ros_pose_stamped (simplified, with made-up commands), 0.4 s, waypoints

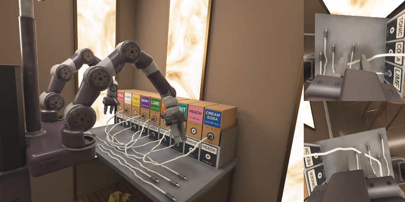R 448 -380 186, 0 -43 -90, -100 0 0, 34. L 460 308 175, 5 41 -91, 99 -13 -1, 34. Base. Camera -192 -848 488, 68 72 -16, 73 -68 5
right_pose: {position: {x: 0.4485, y: -0.3804, z: 0.1860}, orientation: {x: 0.689, y: -0.691, z: 0.156, w: 0.154}}
right_gripper: {position: 0.0341}
left_pose: {position: {x: 0.4601, y: 0.3079, z: 0.1746}, orientation: {x: -0.735, y: -0.645, z: -0.155, w: 0.140}}
left_gripper: {position: 0.0341}
base: {forward: 0.0000, left: 0.0000, turn_left: 0.000}

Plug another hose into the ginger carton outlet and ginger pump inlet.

right_pose: {position: {x: 0.4458, y: -0.4295, z: 0.1822}, orientation: {x: 0.677, y: -0.703, z: 0.153, w: 0.157}}
left_pose: {position: {x: 0.4654, y: 0.3545, z: 0.1706}, orientation: {x: -0.722, y: -0.658, z: -0.157, w: 0.145}}
